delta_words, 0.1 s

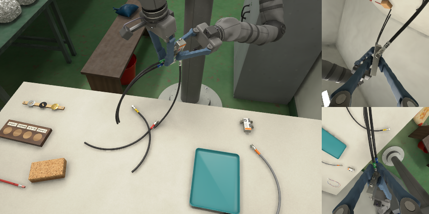R -2 477 571, 13 99 11, -65 0 76, 11. L 35 468 594, -76 -13 -64, 57 35 -74, 16. Camera 753, -3 78 62, 100 4 0

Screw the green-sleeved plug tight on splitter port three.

R right 0 tipaway 0 close 11 L left 3 up 1 away 3 tipnear 11 ccw 2 tipright 10 close 16
